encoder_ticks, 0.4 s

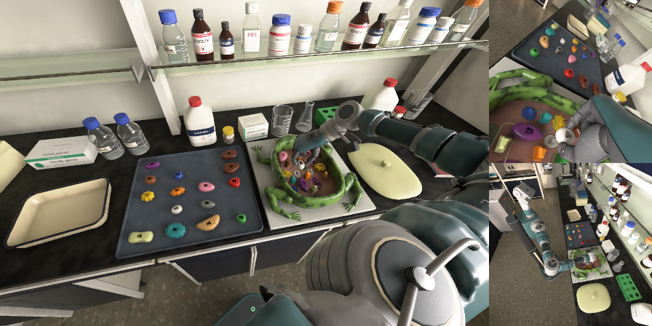R joints 99 108 -113 96 122 -61 -74, 334 -486 86, 0 0 -100, 64 77 0, 12, tips 15 28 124, 16 65 126, 7 44 65, -10 42 58, -22 41 52. Torso joints 684. Base. Head -38 49. Camera 112 -54 602, 51 -40 -76, -61 -79 0
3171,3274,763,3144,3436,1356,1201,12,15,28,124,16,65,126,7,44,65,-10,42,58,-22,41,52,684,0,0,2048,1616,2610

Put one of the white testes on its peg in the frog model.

3163,3257,714,3127,3458,1404,1164,0,16,33,123,16,59,124,7,45,65,-10,43,58,-21,40,53,684,0,0,2048,1618,2610
